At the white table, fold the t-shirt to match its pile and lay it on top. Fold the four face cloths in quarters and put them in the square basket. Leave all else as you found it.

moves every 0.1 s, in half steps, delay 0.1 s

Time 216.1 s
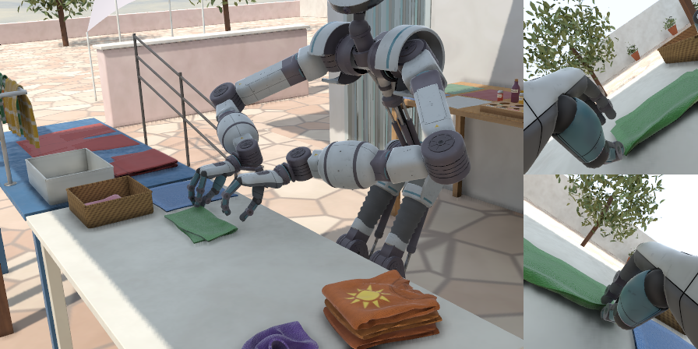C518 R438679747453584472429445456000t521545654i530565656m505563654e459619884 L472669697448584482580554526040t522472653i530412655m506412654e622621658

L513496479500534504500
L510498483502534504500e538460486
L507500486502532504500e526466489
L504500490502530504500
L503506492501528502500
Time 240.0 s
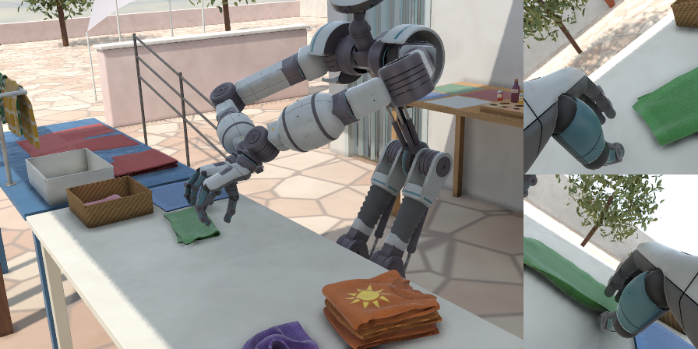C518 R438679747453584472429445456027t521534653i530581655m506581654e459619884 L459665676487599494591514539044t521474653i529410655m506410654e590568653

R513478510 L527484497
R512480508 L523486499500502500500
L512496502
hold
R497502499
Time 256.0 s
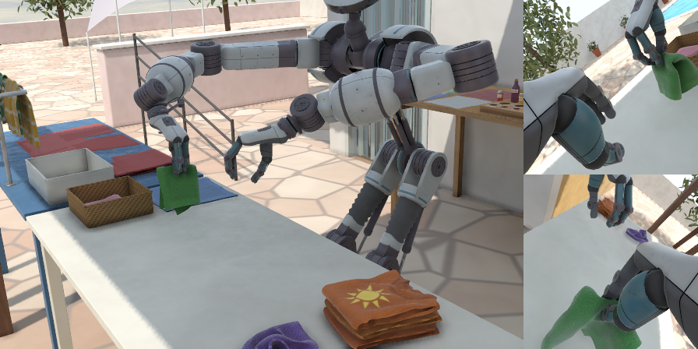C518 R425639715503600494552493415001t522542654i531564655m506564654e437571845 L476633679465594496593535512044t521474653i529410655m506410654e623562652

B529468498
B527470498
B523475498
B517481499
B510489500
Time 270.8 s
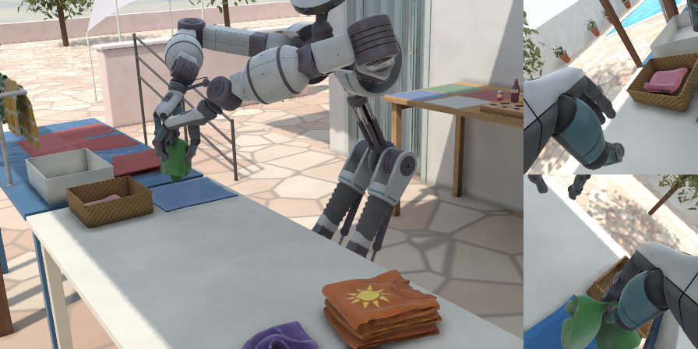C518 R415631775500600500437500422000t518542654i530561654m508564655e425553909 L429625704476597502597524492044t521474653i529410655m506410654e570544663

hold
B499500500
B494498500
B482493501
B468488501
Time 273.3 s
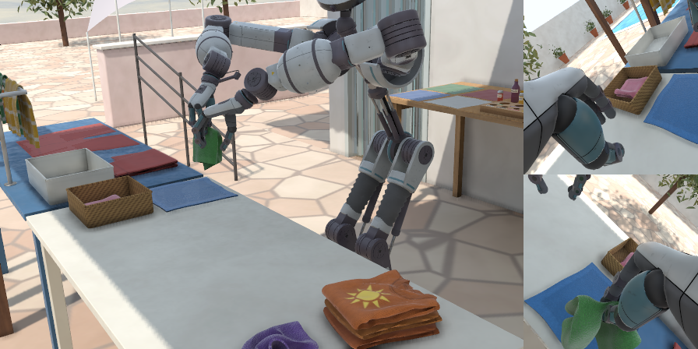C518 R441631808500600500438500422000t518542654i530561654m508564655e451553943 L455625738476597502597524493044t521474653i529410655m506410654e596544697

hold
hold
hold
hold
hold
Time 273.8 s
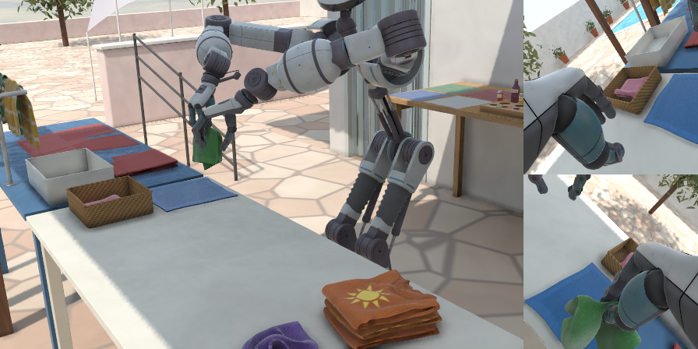C518 R441631808500600500438500422000t518542654i530561654m508564655e451553943 L455625738476597502597524493044t521474653i529410655m506410654e596544697

hold
hold
hold
hold
R515500494500504500500 L511504489500498500500
R531500485500506500500 L523508477
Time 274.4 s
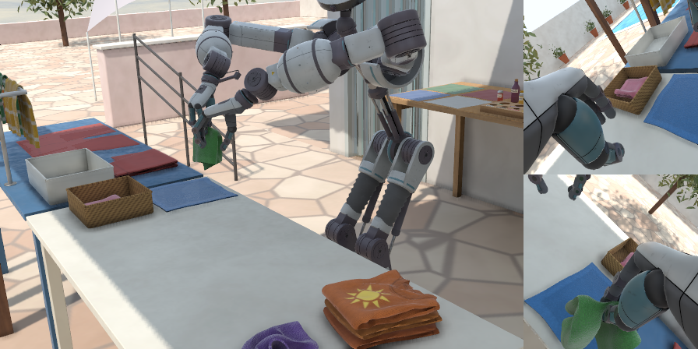C518 R442631808500600499437500423000t518542654i530561654m508564655e450553942 L456625737476597502597524493044t521474653i529410655m506410654e597544696

R541502479500508500500 L533510469500496500500
R545504477500510500500 L535512464501496502500e543528489
R548506475502510499500 L537516465501496502500e550544485
R551506472502510499500 L541520463500494500500e556536488
R555508471500510500500 L544524464501494502500e555526492
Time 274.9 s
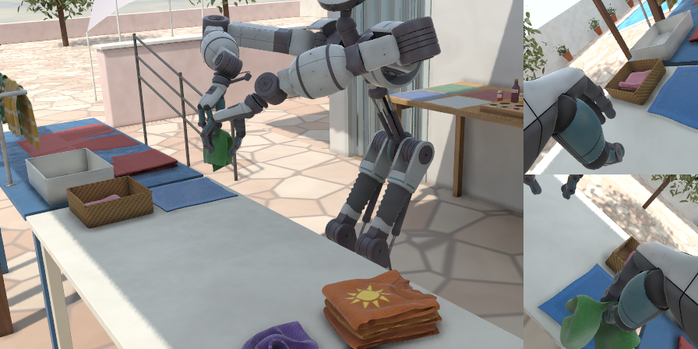C518 R454632801500600500430500428000t518542654i530561654m508564655e447552931 L465629728476597501597524497044t521474653i529410655m506410654e610552693

R558512472500512500500e486496436 L544528466501494502500
R560510468500512500500e486490430 L545528468499492503500
R562510466500510500500e487492423 L547530472499490503500
R564518467502510499500 L550540475501490502500
R563516465502510499500 L547538478500492504500
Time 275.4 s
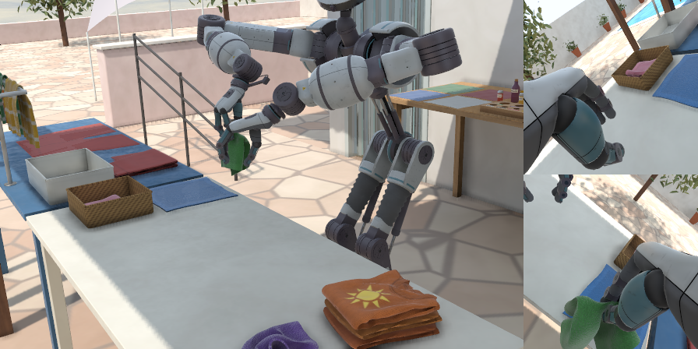C518 R469635794500600500424500435000t518542654i530561654m509564655e444552913 L477637720473596499596527504044t521474653i529410655m506410654e624561692

R567520463500508500500 L548544480499490507500
R571524462500508500500 L550552484500488511500
R573528461500508500500e505506398 L551558487499486513500
R571530462500508500500 L553562491498488516500
R562532466502506499500 L550562496498488516500
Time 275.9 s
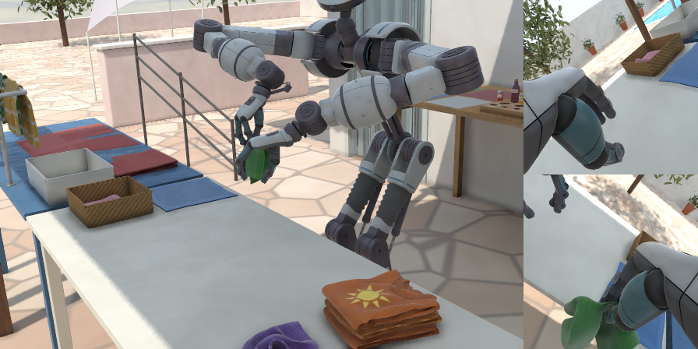C518 R489642783500600499418500442000t517542654i530561654m509564655e444555887 L491651714463593494592537515044t521474653i529410655m506410654e641576694

R550534470502506499500 L547560504498488516500
R534534477500506500500 L542550513496490517500e538534512
R521534483500504500500 L541544520495492515500
R514532486501504497500 L539538527495494515500
R511534489503504497500e506520472 L542538528495496515500
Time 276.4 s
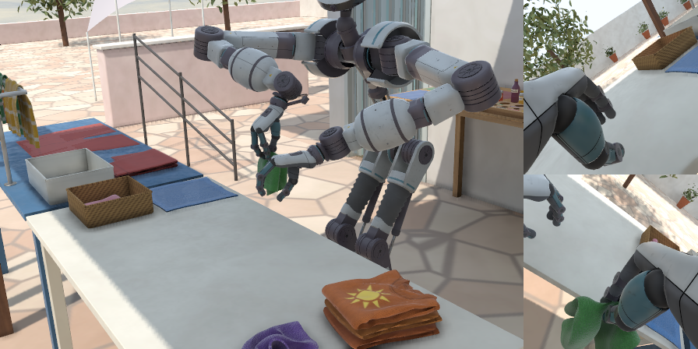C518 R498651777501600501416501446000t517542654i530561654m509565655e446562872 L501663717452587488584549522044t521474653i529410655m506410654e651585697

R507532491502502495500e505514481 L541530526495496513500
R505530491502502495500e502518488 L538528528496496512500
R502526495502502495500 L533524527496498512500
R501524497502502495500 L528520525498500510500
R500512500 L516510513498500505500
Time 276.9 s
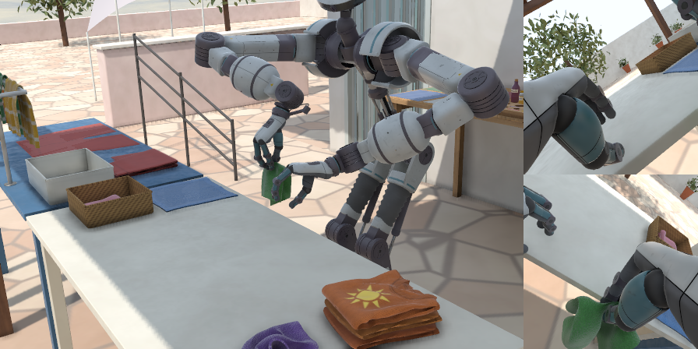C518 R500659775505600503415506448000t517542654i530560654m509564655e446567868 L511671724442580483577560522044t521474653i529410655m506410654e656589699

hold
R500500500 L500502500
hold
hold
hold
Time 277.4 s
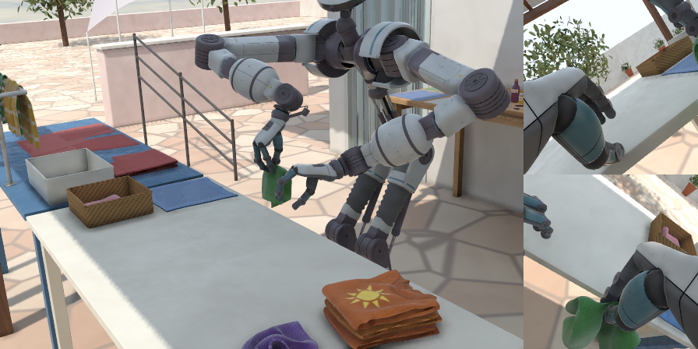C518 R500660775506600503415507448000t517542654i530560654m509564655e446568869 L512671725441579483576562522044t521474653i529410655m506410654e657590699

R498500501
L498500501
hold
hold
hold
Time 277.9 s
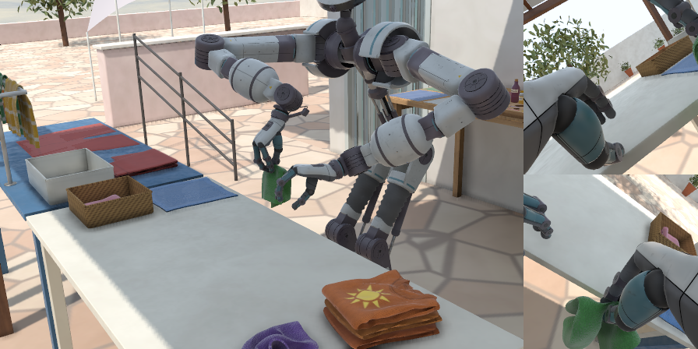C518 R500660775506600503415507448000t517542654i530560654m509564655e446568869 L512671725441579483576561522044t521474653i529410655m506410654e656590699

hold
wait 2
R494508496503500497500
R486520493504500494500
R481526491504500494500
R478528488505500491500
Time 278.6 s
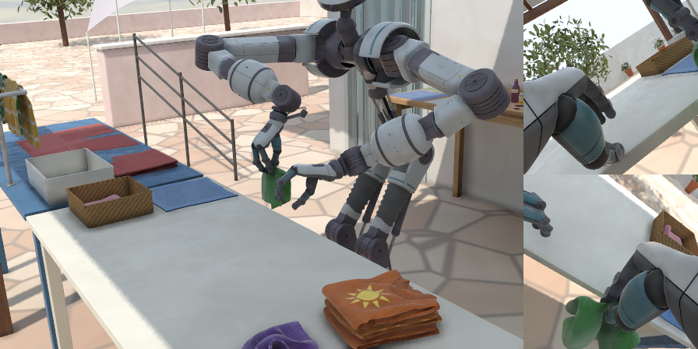C518 R498663774509599505415510448000t517542654i530560654m509564655e446570870 L512671725441579483576561522044t521474653i529410655m506410654e656590699

R476528484504502490500e501510502
R473526483506500489500e501510502
R467522479506500489500e498510505
R462524477507500486500
R457520475507500486500
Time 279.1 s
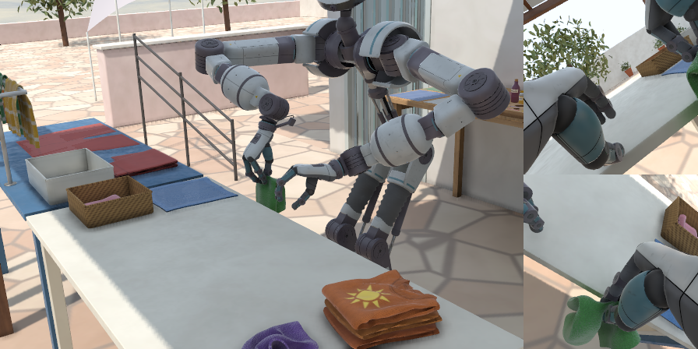C518 R490671769520597512417524449000t517542654i530560654m509564655e445574870 L512672725441579483576561522044t521474653i529410655m506410654e656590699

R455518475507500486500
R457518475507500486500
R459514474508500488500e504508488
R460512476506500489500e505504485
R462512477506500489500
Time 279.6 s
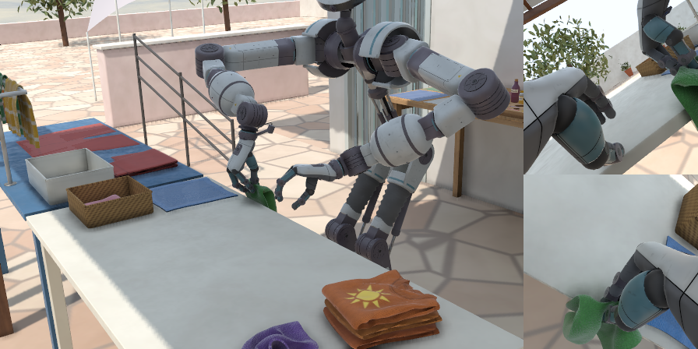C518 R479675762532593520421538452000t517542654i530560654m508564655e446577868 L512671725441579483576561522044t521474653i529410655m506410654e656590699

R465510478505500491500
R466508480504502494500 L500500500
R469506483502502495500
R477504486502500495500
R488502492
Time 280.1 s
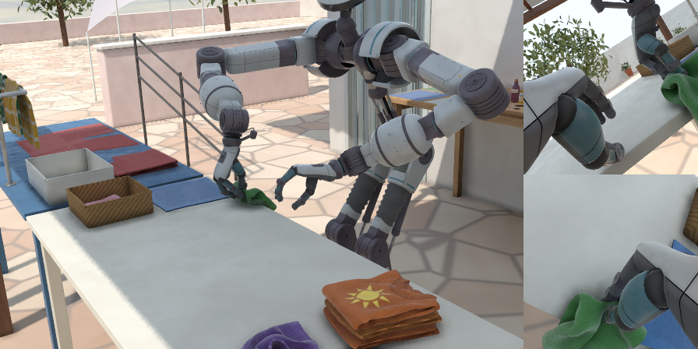C518 R471677758538589523423545454000t517542654i530560654m508564655e447580865 L512671725441579483576561522044t521474653i529410655m506410654e656590699

hold
hold
hold
hold
hold
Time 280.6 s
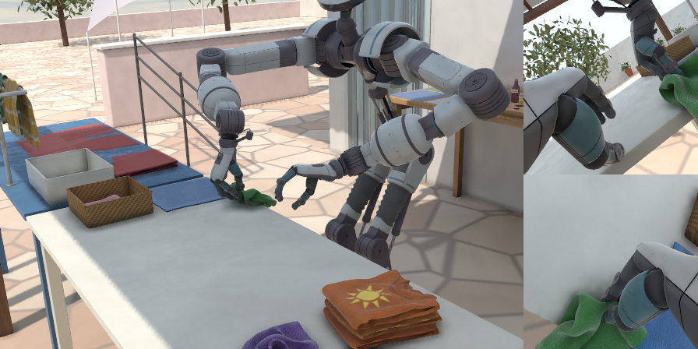C518 R470677757539589523424545454000t517542654i530560654m508564655e447581865 L512671725441579483576562522044t521474653i529410655m506410654e656590699

hold
hold
hold
R497500499
R491502493502500499500
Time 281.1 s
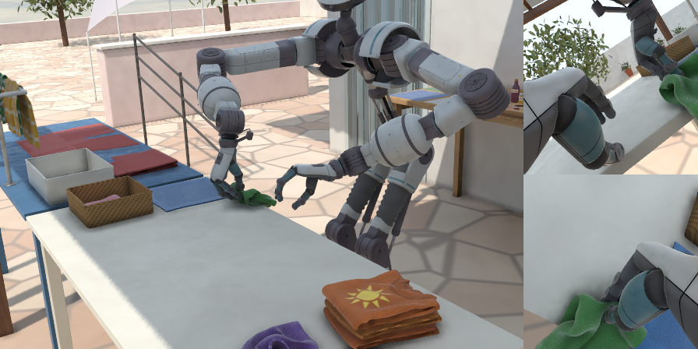C518 R470677757539589523424545454000t517542654i530560654m508564655e447581865 L512671725441579483576562522044t521474653i529410655m506410654e656590699

R484502487
R477504481503500497500e506500484
R472504479
R469504478501500497500
R473504481503500497500
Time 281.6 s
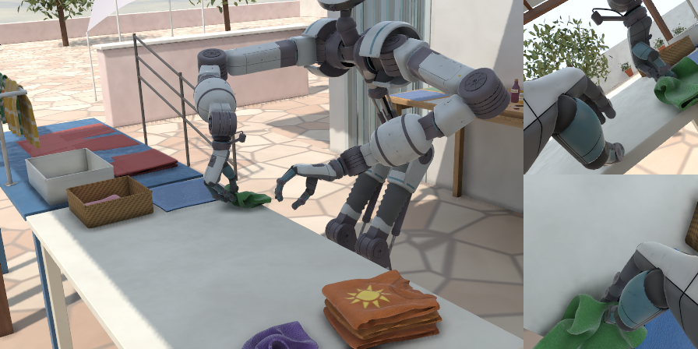C518 R464678752541588525425548454000t517542654i530560654m508564655e449582861 L512671725441579483576561522044t521474653i529410655m506410654e656589699

R475502482501500497500
R480502484501500497500
R488502492
hold
R500500500
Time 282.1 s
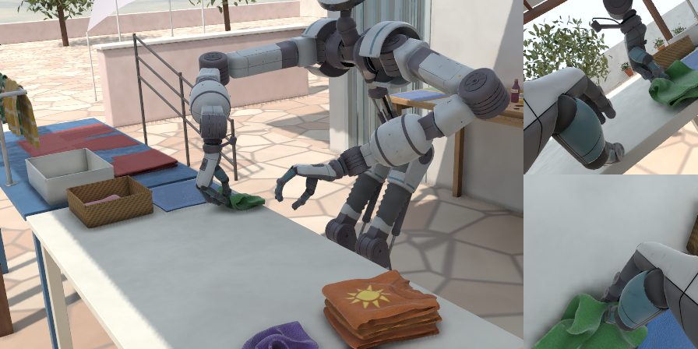C518 R460678749543586526426550455000t517542654i530560654m508564655e450584858 L512671725441579483576562522044t521474653i529410655m506410654e656589699

hold
Rt508541483i498477489
R499500498t507530489i499488494m498494495
R497498497t505508496i500508500m498508498
R497498497t504492499i499519501m498514499
R497498497t504489500i499520501m499517500
R495496498t503487501i499518499m499513501
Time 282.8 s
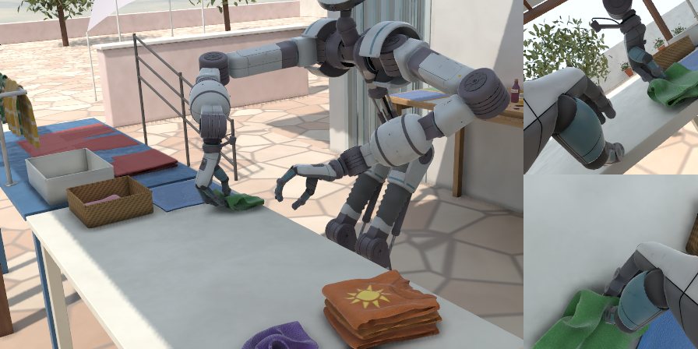C518 R459678749543587526426550455014t520540652i530574655m506575654e450584858 L512671725441579483576562522044t521474653i529410655m506410654e656589699

R495496498t501494500i500507499m500506500
Rt500499500i500501499m500501500
R497498499i500498500m500499500
R489486494497500503500
R479472487493500509500e496474502
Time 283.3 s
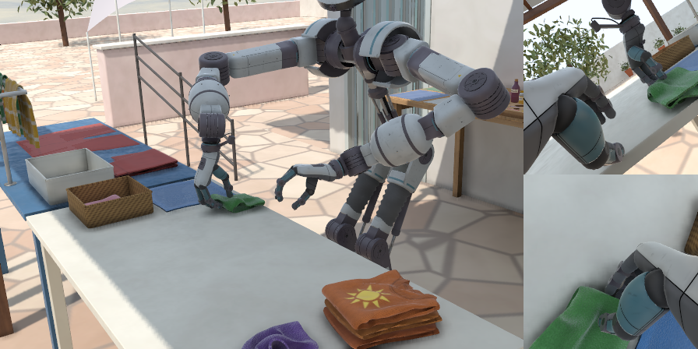C518 R458677748543587526426550455031t521532653i530584654m506584654e450583857 L512671725441579483576561522044t521474653i529410655m506410654e656589699

R475456491491498515500e493460509
R477442501490496517500e490456522
R478434514488492518500e485452541
R478436526486492519500e482454555
R480442534486492519500e482458562
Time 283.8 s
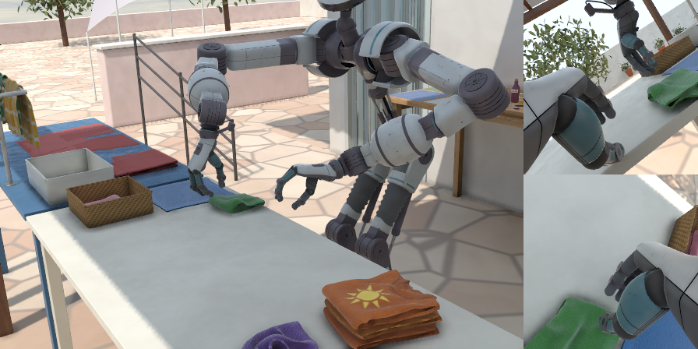C518 R450662749526595517421531447031t521532653i530583654m506583654e447571866 L512671725441579483576562522044t521474653i529410655m506410654e656590699

R482450540488492518500e484462565
R485464543491492515500e486476560
R488472538493494509500e489484552
R492484523e495488530
hold
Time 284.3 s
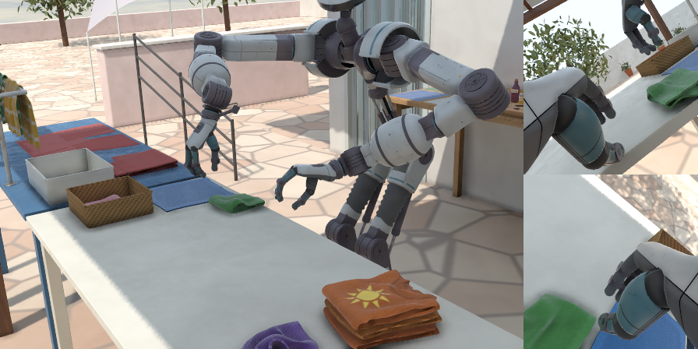C518 R446652758514598510422517440031t521532653i530583654m506583654e444564880 L512671725441579483576562522044t521474653i529410655m506410654e656590699

R502502499500500500500
R501502497
hold
hold
hold
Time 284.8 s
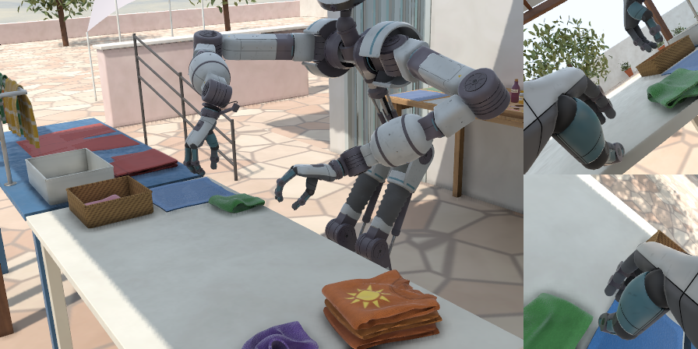C518 R446652758514599510422517440031t521532653i530583654m506583654e444564880 L512671725441579483576562522044t521474653i529410655m506410654e656589699

R496498510500498500500t500496500i500504500m500504500 L507510517500496504500t500497501i500505500m500503500
R492496523501494502500i500505500m500505500 L514518533498492510500t500494501i500506500m500505500
R488494533499490503500t500496500 L516522548496490512500t500496500i500507499m500505500
R486494538496488502500 L514524555495490513500t500495500i500505500m500505500
R485496543498488501500 L510528561495490513500t500499500i500501500m499500500e453550496
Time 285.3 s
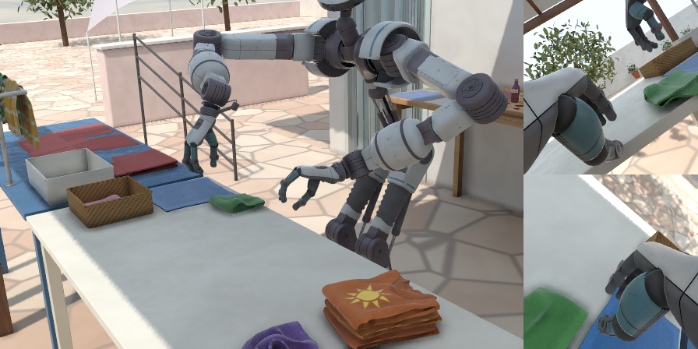C518 R444651763512599510425516436040t521528653i530588654m506588654e442564888 L515675732437574478570567525033t521470653i529417654m506415654e652596699

R487496547499486503500e496490554 L505528563495490513500t501491498i500505499m500502499
R487498551499484503500 L491526562495492513500t500499500i500501500m500501500
R489498557498484501500 L483526563495492513500t500498500i500502500m500501500
R492500564498482501500 L477524568494492511500t500492498i500506498m500503499
R494500568498480501500e503498579 L471520571494492511500t499500500i500499500m500502500e423580517
